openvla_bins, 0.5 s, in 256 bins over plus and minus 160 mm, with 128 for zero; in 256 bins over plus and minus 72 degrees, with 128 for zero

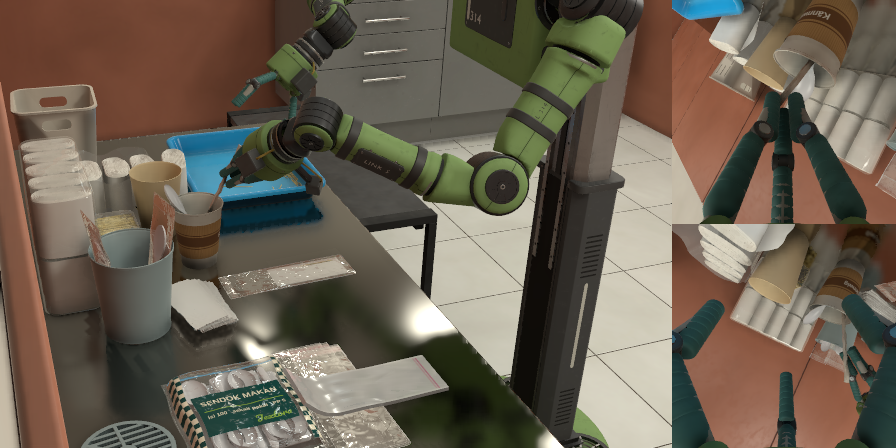R -163 -195 1616, -71 71 -1, 69 69 22, 102. L -171 -78 1459, -63 29 72, 11 95 -29, 9. Camera 772, 3 -89 -46

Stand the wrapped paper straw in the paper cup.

128 128 128 128 128 128 255 123 137 133 128 128 128 24
